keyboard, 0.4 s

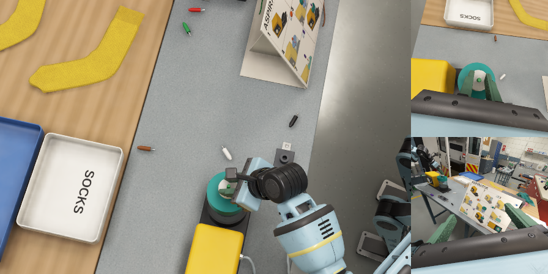R 572 1264 1024, -92 29 -26, -36 -39 85, 110. L 40 1434 441, -54 81 22, 37 0 93, 24. Base. Camera 1638, -1 93 37, 100 1 0

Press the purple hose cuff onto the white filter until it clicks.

L> d18 r25 s5 e2 z4
